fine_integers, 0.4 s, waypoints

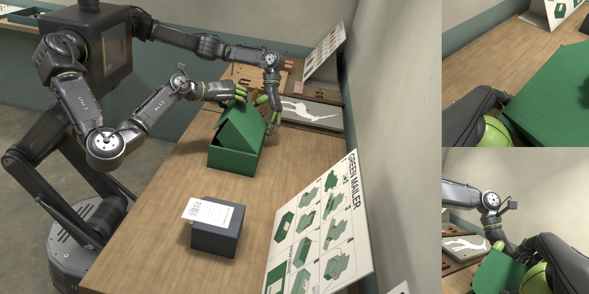R 508 24 993, 38 55 -74, 78 23 58, 50, tips 17 13 125, 21 78 126, 4 78 125, -13 77 122, -27 80 109. L 593 90 901, -49 -26 -84, -81 49 32, 96, tips 15 13 123, 21 -106 124, 4 -106 125, -12 -107 122, -28 -104 102. Base. Camera 666 -1060 1507, -14 83 -54, 97 23 10
50780,2369,99314,15697,24443,11272,4958,1692,1341,12500,2100,7848,12555,405,7750,12513,-1251,7730,12184,-2738,7951,10896,59297,9003,90145,13520,-21747,-550,9600,1491,1256,12282,2061,-10574,12408,395,-10649,12510,-1240,-10668,12169,-2815,-10443,10218,0,0,0

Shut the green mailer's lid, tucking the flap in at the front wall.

51634,2367,96060,15695,24436,11233,2828,1567,2529,12287,2102,7207,12455,363,7533,12458,-1251,7230,12184,-2740,7358,10896,59296,8969,90111,13485,-21762,-556,9600,1497,1198,12303,2172,-10507,12432,390,-10660,12509,-1234,-10667,12187,-2790,-10453,10247,17,-2,1
